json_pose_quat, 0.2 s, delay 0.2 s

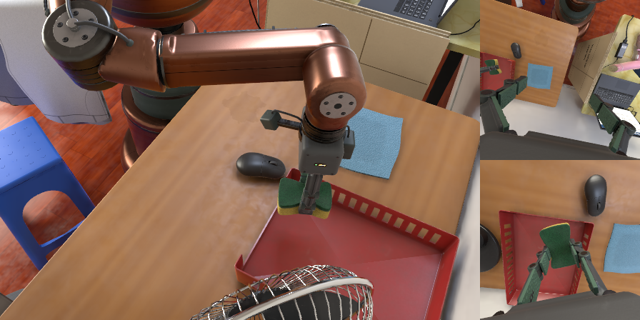R 640 -430 129, -1 0 -100, -39 92 1, 45. L 510 -8 490, 0 0 -100, 0 100 0, 138. Camera 733 -854 775, -29 53 -80, 88 48 0
{"right": {"position": [0.640, -0.430, 0.129], "rotation": [0.006, 0.198, -0.980, -0.004], "gripper": 0.045}, "left": {"position": [0.510, -0.008, 0.490], "rotation": [0.001, 0.000, 1.000, 0.000], "gripper": 0.138}}

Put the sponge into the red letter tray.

{"right": {"position": [0.688, -0.475, 0.064], "rotation": [0.001, 0.199, -0.980, 0.003], "gripper": 0.043}, "left": {"position": [0.510, -0.007, 0.490], "rotation": [0.000, 0.000, 1.000, 0.000]}}
